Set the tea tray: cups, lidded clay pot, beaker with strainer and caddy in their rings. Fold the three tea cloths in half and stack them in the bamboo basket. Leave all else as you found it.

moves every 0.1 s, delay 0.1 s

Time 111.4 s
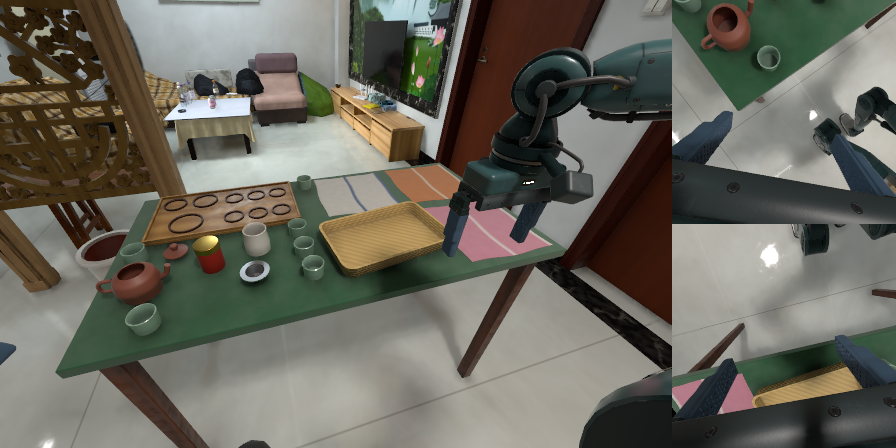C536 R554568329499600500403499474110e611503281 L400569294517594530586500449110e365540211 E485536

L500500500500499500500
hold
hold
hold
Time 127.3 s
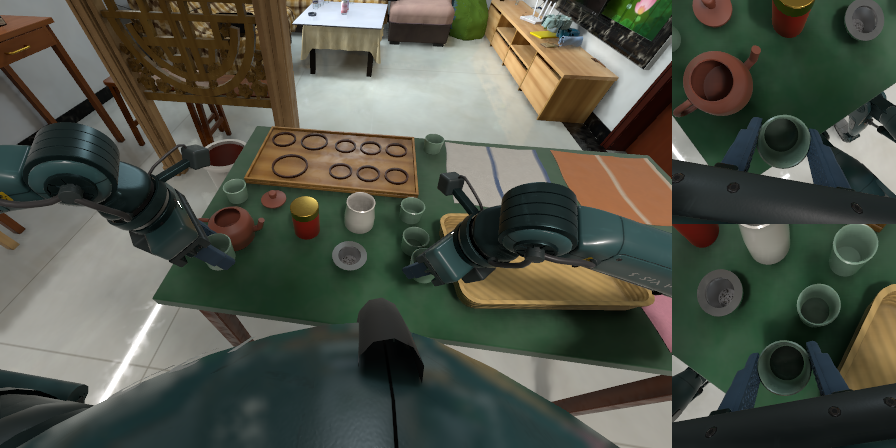C549 R534599312474590534581500559050e617560265 L452589313528594520559500419049e369538271 E508550

R500480501 L519490529500500500500
R500479503 L523498534
R501480505 L523500535
R504483509 L523500535
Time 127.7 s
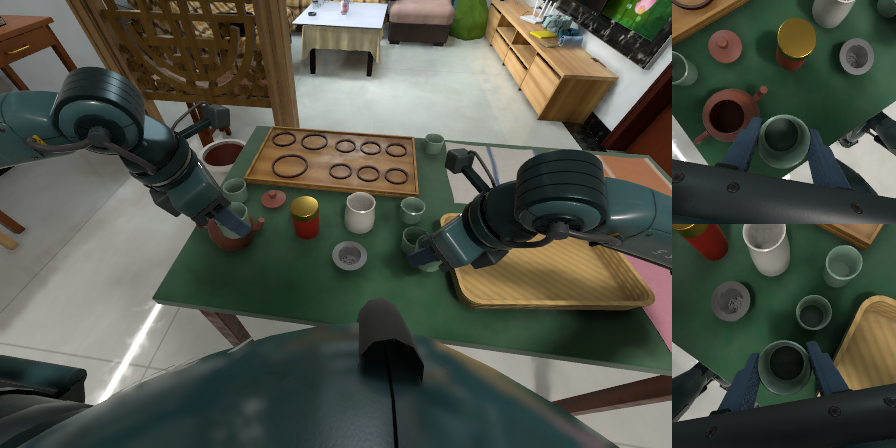C549 R534590312475591534581500559050e617556268 L460583324527594520559500419049e376536284 E508550

R505487513 L522500534
R507492516 L522501534e525499529
R508496518 L523501535e526498528
R508498519 L523500535501500500500e527499526
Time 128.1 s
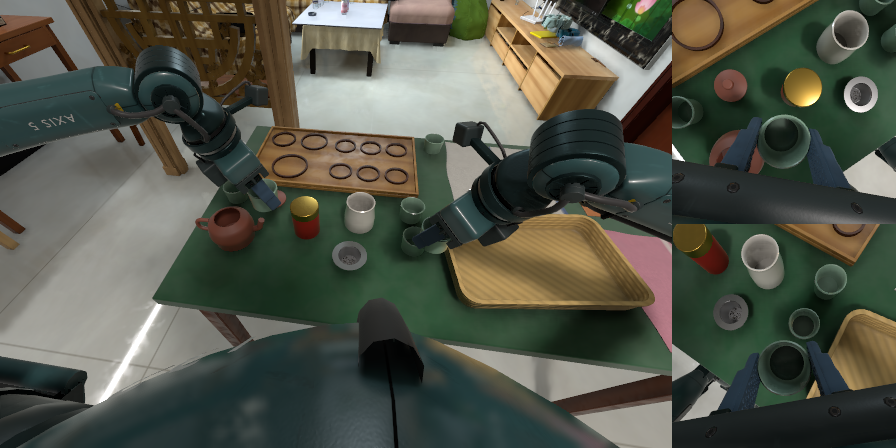C549 R536584317475591534581500559050e617553269 L470583339527594520559500419049e386536298 E508550

R508499520 L522500535e527500524
R508500519 L521500534e528500522
R508500519 L522500534e529500521
R508500519 L523500534e531500520
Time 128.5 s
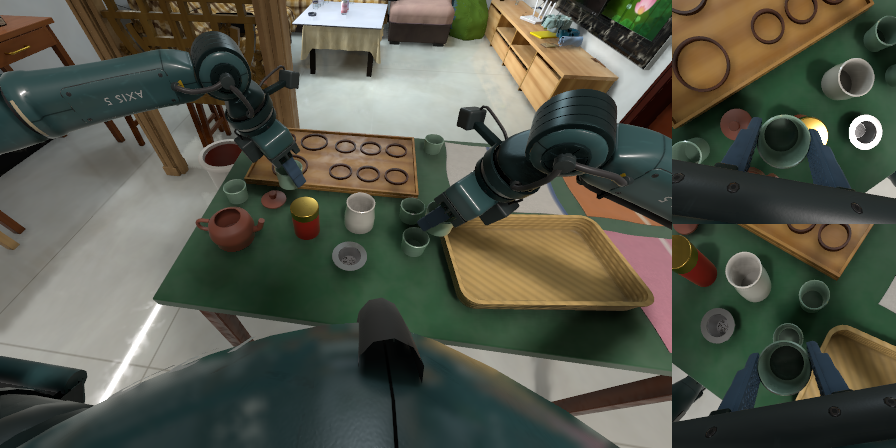C549 R540584325475591534581500559050e617553270 L479584354527594520559500419049e398536308 E508550

R508499520 L522500535e532500518
R508499520 L522501535e534501517
R508499519 L522501535e535501516
R508500518 L523500535501500500500e537500513
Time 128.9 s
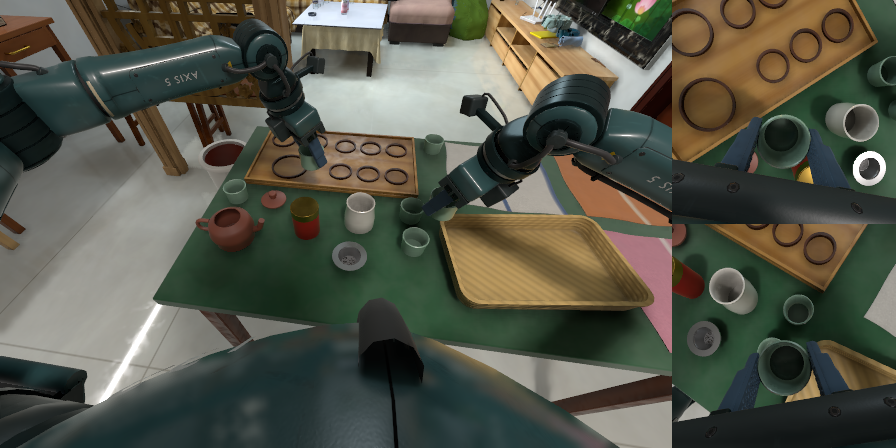C549 R543584334475591534581500559050e616552271 L489584368527594519559500419049e412536315 E508550

R509499519 L523500535
R509500519 L521504532
R508500519 L518509529
R507499519 L512516520
